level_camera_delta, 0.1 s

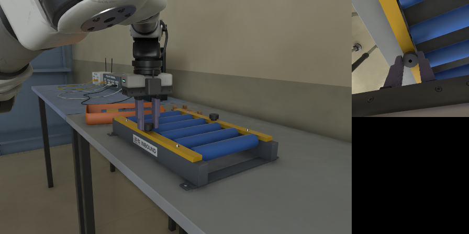R -65 166 608, 1 100 0, 88 0 47, 27. Base. Camera 1043, 0 24 97, 100 -2 0

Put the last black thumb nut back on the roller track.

R500502500499510500515 B500500500
